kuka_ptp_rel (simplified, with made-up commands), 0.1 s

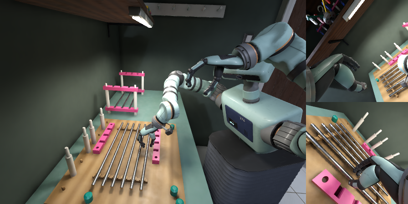R joints 131 34 -97 82 106 -92 122, 645 13 51, -7 1 -100, 96 -28 -7, 21, tips 12 23 104, 18 56 106, 3 56 105. L joints 143 82 -63 111 115 -101 86, 537 171 385, 41 -8 -91, -89 16 -42, 43, tips 9 -11 104, 18 -67 106, 4 -67 105. Torso joints 71. Base. Camera 745 516 512, -21 -88 -42, -98 21 4

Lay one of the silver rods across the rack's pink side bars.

R: PTP_REL {A1 -0.56, A2 -0.18, A3 -0.17, A4 0.08, A5 -0.68, A6 0.44, A7 0.51}
R: GRIP(20.9)
